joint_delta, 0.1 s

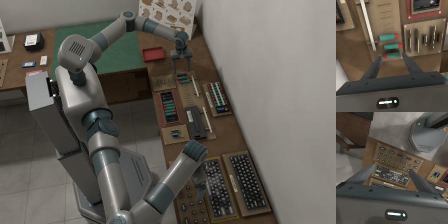R joints 44 100 -28 124 -74 100 -151, 356 -531 1050, 0 0 -100, 0 100 0, 128. L joints 84 42 -93 91 -94 83 -53, 657 270 845, 0 0 -100, -98 20 0, 76. Torso joints 666. Base. Camera 120 -959 2191, 20 57 -80, 93 -37 -4

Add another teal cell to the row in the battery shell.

L495499499497496495499500 B500500500
